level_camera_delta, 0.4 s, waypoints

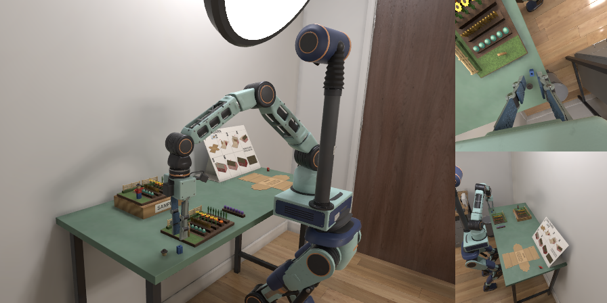R -137 475 952, 0 100 0, 66 0 -75, 30. Base. Camera 554, 1 22 98, 100 -3 0

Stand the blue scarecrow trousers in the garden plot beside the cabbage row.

R501547498500509501500 B500500500
